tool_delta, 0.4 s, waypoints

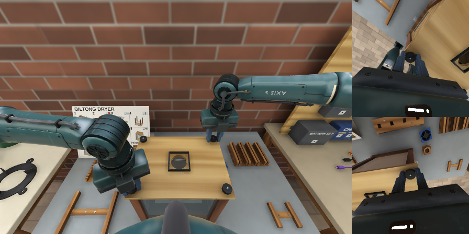R 139 392 346, 0 100 0, 100 0 7, 27. L -121 393 167, 0 100 0, 91 0 42, 26. Base. Head 0 40. Camera 709, 0 64 77, 100 0 0

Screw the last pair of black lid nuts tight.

R500500500500500608490 L500500500500500608490 B500500500 E500500
